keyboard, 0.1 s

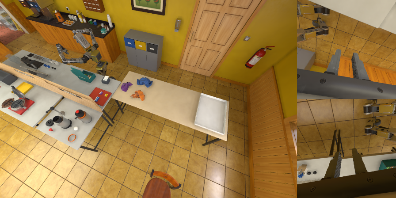R -1483 1396 2208, -6 97 -23, 96 0 -26, 26. L -1581 1395 1856, 7 97 23, -96 0 27, 26. Base. Camera 1733, -1 86 51, 100 1 0

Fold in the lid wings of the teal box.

B 0 0 0.7
